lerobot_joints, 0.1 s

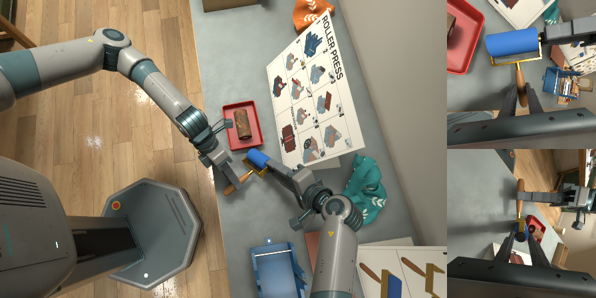R joints 69 40 -87 80 -59 59 18, 633 -119 110, -13 70 -71, -4 71 70, 37. L joints 50 27 -80 108 56 -46 86, 514 -95 53, 13 -70 -71, 13 -69 71, 23. Torso joints 789. Base. Camera 458 -199 890, 9 26 -96, 87 -49 -5
{"right_j1.pos": 69.2, "right_j2.pos": 40.1, "right_j3.pos": -87.3, "right_j4.pos": 80.3, "right_j5.pos": -59.1, "right_j6.pos": 58.8, "right_j7.pos": 18.0, "right_grip.pos": 29, "left_j1.pos": 49.6, "left_j2.pos": 27.4, "left_j3.pos": -80.3, "left_j4.pos": 107.7, "left_j5.pos": 55.7, "left_j6.pos": -45.9, "left_j7.pos": 86.2, "left_grip.pos": 18, "t1.pos": 788.6, "forward.pos": 0.0, "left.pos": 0.0, "turn_left.pos": 0.0}

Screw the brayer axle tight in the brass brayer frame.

{"right_j1.pos": 66.2, "right_j2.pos": 39.7, "right_j3.pos": -82.1, "right_j4.pos": 80.3, "right_j5.pos": -63.1, "right_j6.pos": 61.4, "right_j7.pos": -14.0, "right_grip.pos": 29, "left_j1.pos": 49.5, "left_j2.pos": 27.5, "left_j3.pos": -80.2, "left_j4.pos": 108.0, "left_j5.pos": 55.0, "left_j6.pos": -45.9, "left_j7.pos": 86.3, "left_grip.pos": 0, "t1.pos": 788.8, "forward.pos": 0.0, "left.pos": -0.1, "turn_left.pos": 0.0}
